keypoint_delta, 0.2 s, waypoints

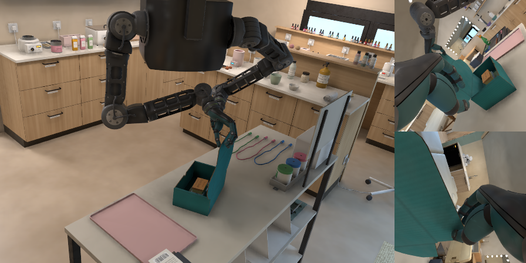R 164 603 1123, -6 75 -66, 92 -22 -33, 19, tips 15 30 124, 21 64 125, 4 65 125, -12 64 122. L 166 710 1477, 15 82 -56, 28 51 81, 25, tips 15 -27 124, 21 -67 125, 4 -67 125, -13 -68 122. Base. Camera 1770, 5 45 89, 99 -11 0

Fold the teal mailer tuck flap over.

R495508494512508510503510513t500503499i500497499m500498500r500498500 L500500500500503504498498497t500500500i500500500m500499500r500500500 B500500500
